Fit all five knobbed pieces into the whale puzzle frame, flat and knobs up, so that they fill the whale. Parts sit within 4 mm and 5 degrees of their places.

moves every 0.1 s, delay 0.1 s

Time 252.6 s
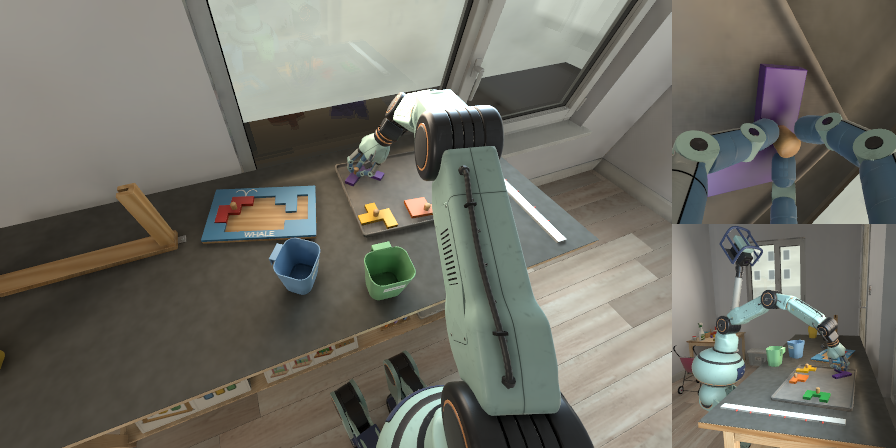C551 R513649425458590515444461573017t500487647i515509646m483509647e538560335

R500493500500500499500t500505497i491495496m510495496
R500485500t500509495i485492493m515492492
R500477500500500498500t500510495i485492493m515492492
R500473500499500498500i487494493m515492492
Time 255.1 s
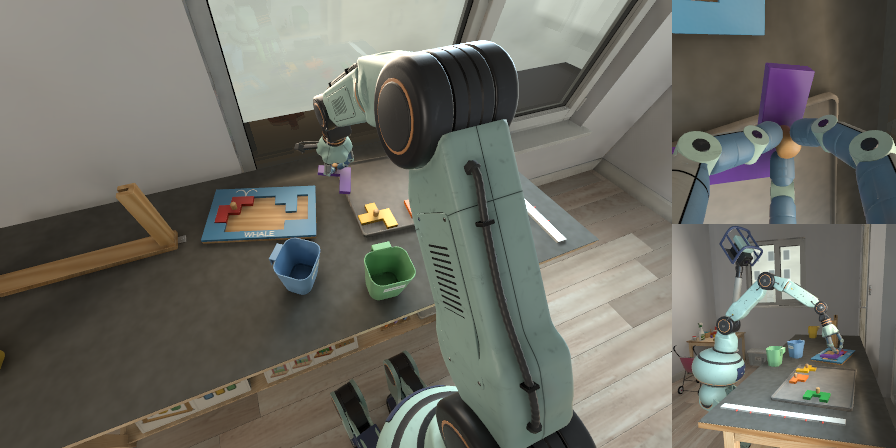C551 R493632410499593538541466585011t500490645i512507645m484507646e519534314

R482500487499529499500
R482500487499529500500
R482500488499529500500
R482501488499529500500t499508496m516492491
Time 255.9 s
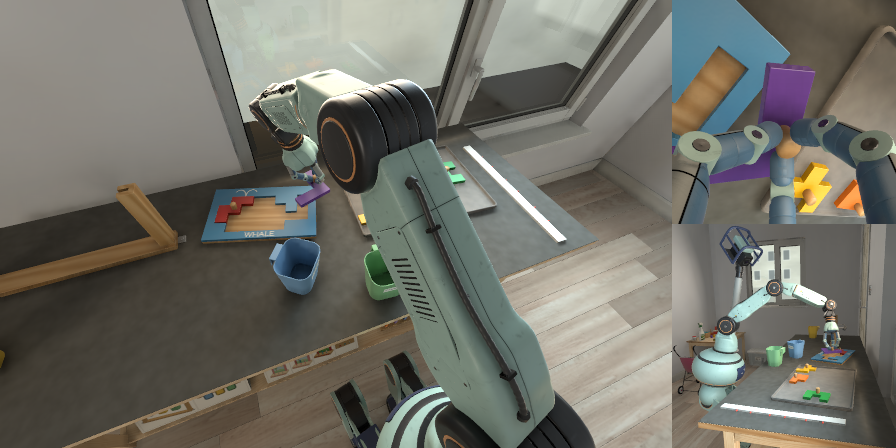C551 R478632398527594520593469520011t500490645i512507645m484507646e505544316

R483501488499528500500
R483503488499528501500
R485510489499525501500t499507496m517493491
R487517491499522501500
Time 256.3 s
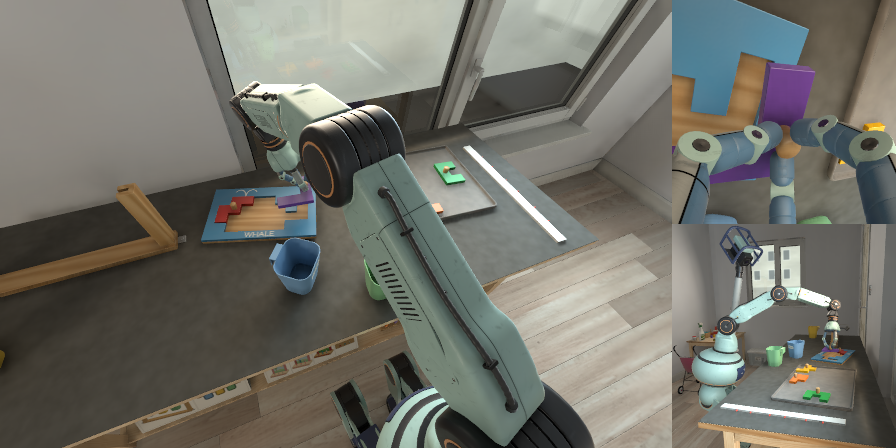C551 R470633392532594506593470480012t500490645i512507645m484507646e499552319

R492523495499513500500
R497525498
R500518500t499507496
R501509500t499507496
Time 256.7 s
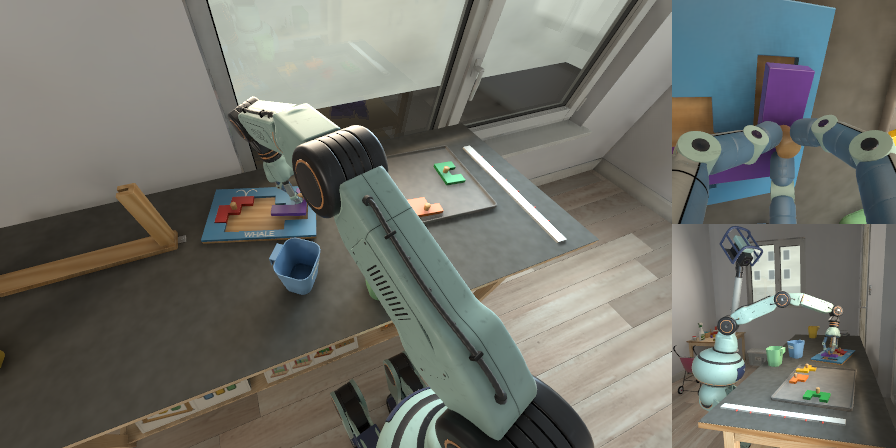C551 R467643390533595500589469466012t500490645i512507645m484508646e495561321

Rt499507496
R500501500t499507497
Rt499507497
Rt499507497i487496494
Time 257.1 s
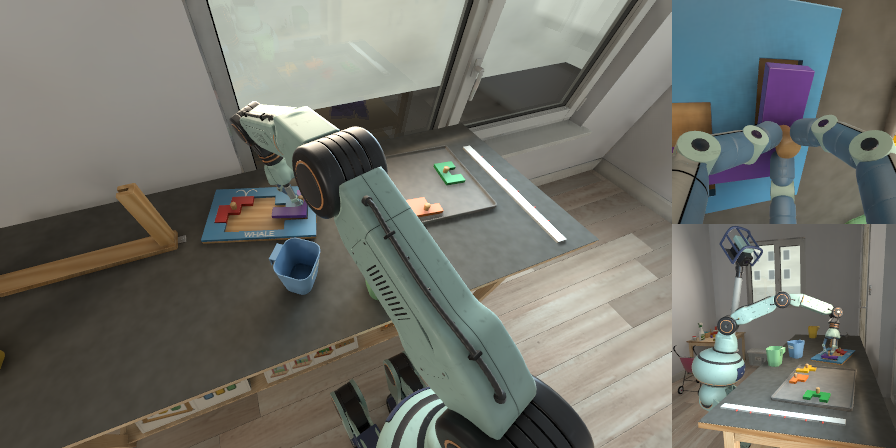C551 R468644390533595500589469466012t500490645i512507645m484508646e495562322

Rt499507497
R500500500t499507496
R500500500501500501500t498507496
R501500500502498505500t498507496
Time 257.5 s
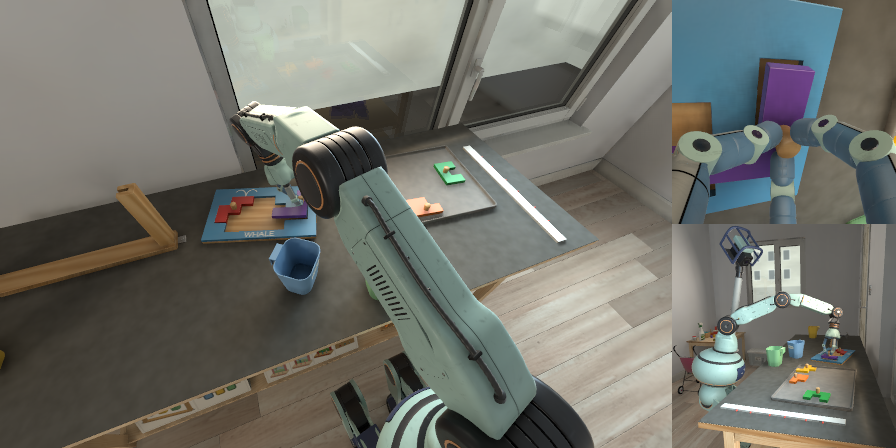C551 R468644390532595500589469466012t500490645i512507646m485508646e495562322

R502501499502496507500t498507497
R502502500501497505500t498507497
R501504500t498507497
R501504499500500501500t498507496
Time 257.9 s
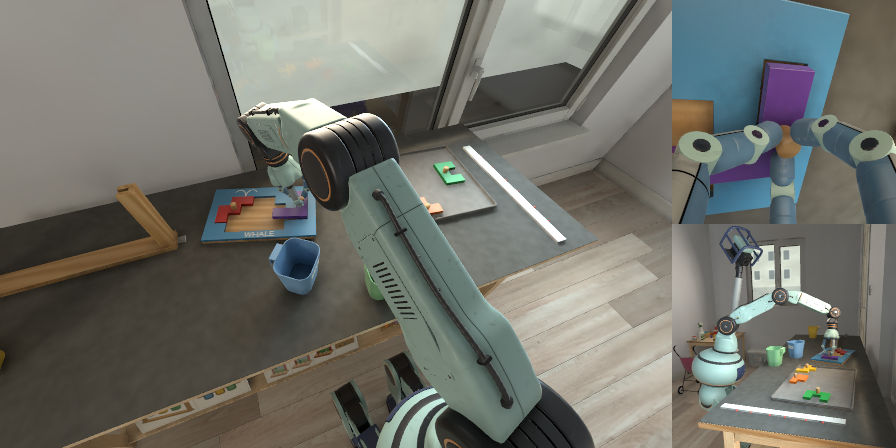C551 R468645390525597503592477469012t500490646i512507646m485508646e498556320

R502502499t498507496
R501502499499500499500t498507496
R500504500498500498500t498507497
R499506501498500497500t498507496m518492490
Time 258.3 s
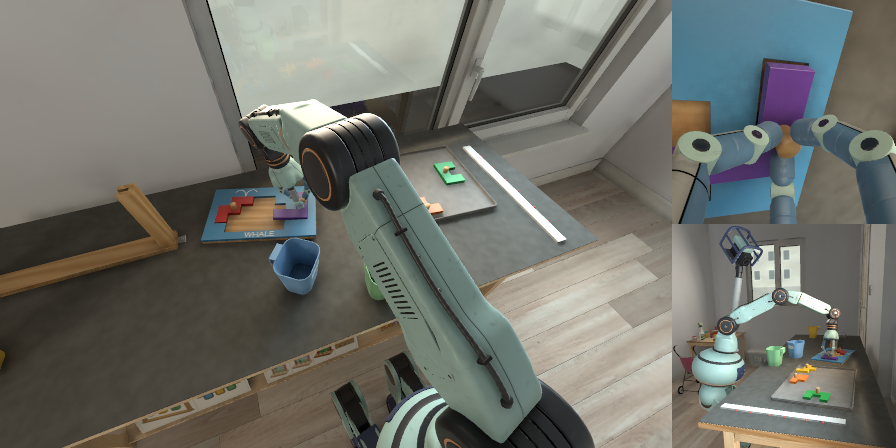C551 R468646390526597503592476470012t500490645i512507646m485508646e498556321

R498506501497500496500t498507496
R498505501t498507496m517493491
R499503501499500499500t498507496
Rt498506497i487496493m516493492
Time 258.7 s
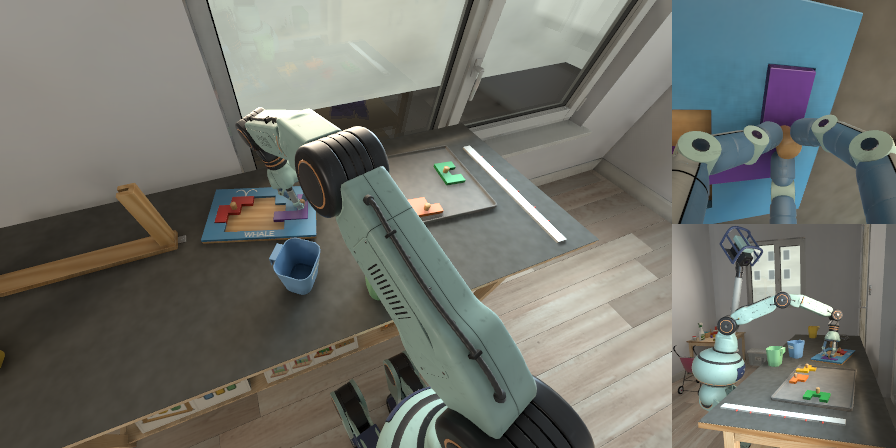C551 R468648390530595500591471470011t500490645i512507646m485508646e496562322

Rt498506497
Rt498506497
Rt498506497
Rt499505497i488497494m515494492
Rt499502499i494498498m507497497
R500501500t500499500i501500500m499500500
R500500500t500497500i502501500m498501500
Rt500496500i504502500m497502500
Rt500490501i506504500m495504500
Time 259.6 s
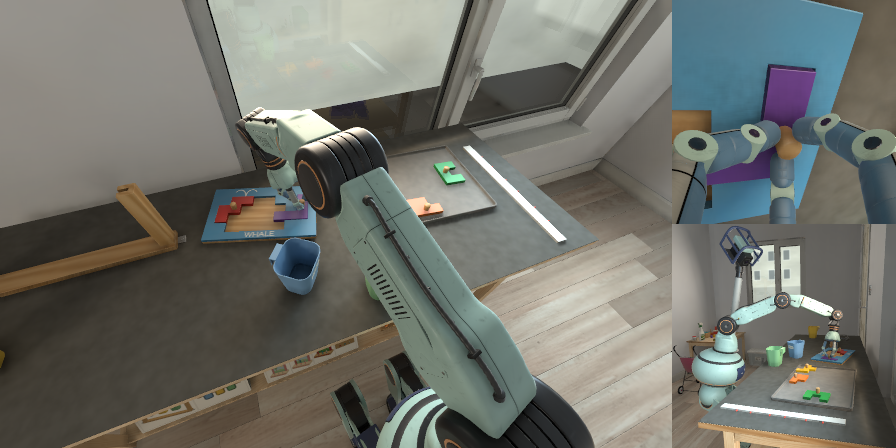C551 R468648390530595499591471470016t500488645i514508646m482509646e496562323

R500499500t500491501m495504500
R500491500i503502501m499501500
R500481500t500497501
R506472499500499499500
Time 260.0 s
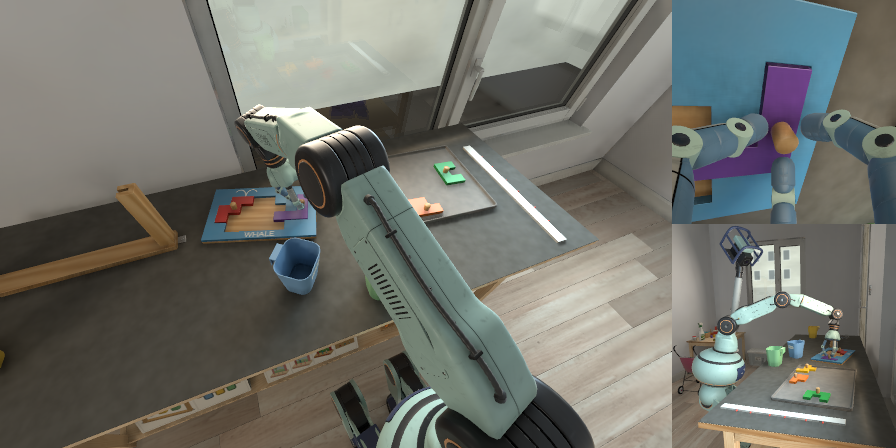C551 R468647390530595499591471470029t500479646i519511646m478512646e496562322

R514467497502497499500
R531473493504492498500
R548487489507487497500
R558496486509485498500i501500500
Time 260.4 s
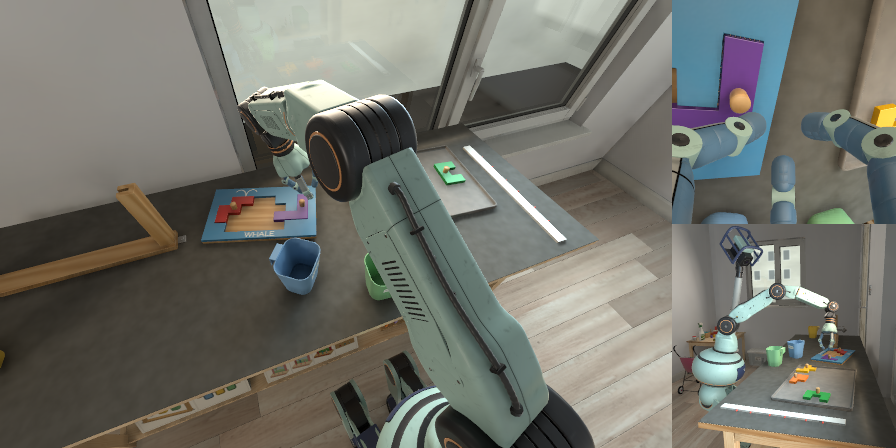C551 R478634389532595507593471477030t500477647i519511647m480511646e501549317

R561498485510484499500
R561499485510484500500
R561501486509484502500
R559504486509485504500
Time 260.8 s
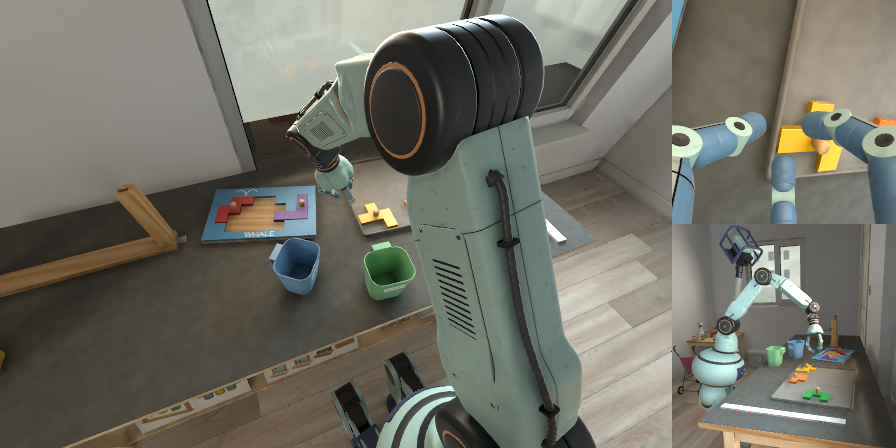C551 R504634383528592528596472496030t500477647i520511647m480511646e516527304

R554508487508486505500
R537514490505490504500
R515519496
R502518499
